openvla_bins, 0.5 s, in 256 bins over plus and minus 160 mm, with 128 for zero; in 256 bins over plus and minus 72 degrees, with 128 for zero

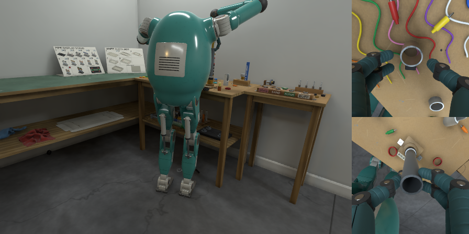R 274 -508 1544, -3 95 32, 100 1 5, 23, tips 0 -20 145, 12 19 146, -12 21 146. L -5 -397 1865, -4 94 33, 91 -10 39, 50, tips 0 34 146, 12 -33 147, -12 -33 147. Base. Camera 1074, 3 -95 -32

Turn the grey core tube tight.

128 128 128 127 158 138 55 128 113 133 128 139 131 128 141 132 128 128 128 128 128 128 103 128 128 128 128 128 128 128 128 128 128 128 128
